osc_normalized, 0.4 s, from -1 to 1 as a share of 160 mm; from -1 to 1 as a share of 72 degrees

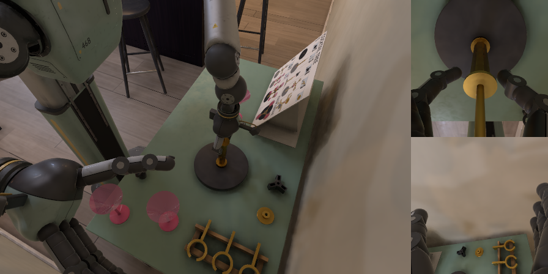R 489 -434 480, 98 7 -17, 0 -93 -38, 126, tips 0 -75 145, 23 74 147, 0 74 147, -23 74 147. L 520 -62 146, 0 1 -100, -23 -97 -1, 43, tips 0 31 145, 23 -98 133, 0 -29 146, -23 -103 129. Base. Camera 582 -491 761, -17 57 -80, 96 29 1

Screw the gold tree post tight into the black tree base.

[0.000, 0.000, 0.000, 0.000, 0.000, 0.000, -1.00, 0.000, 0.000, 0.000, 0.000, 0.000, 0.000, 0.000, 0.000, 0.000, 0.000, 0.000, 0.000, -0.007, 0.000, 0.004, -0.006, -0.002, 0.672, 0.32, 0.000, 0.000, 0.000, 0.000, 0.000, 0.000, 0.000, 0.000, 0.000, 0.000, 0.000, 0.000, 0.000, 0.000, 0.000]
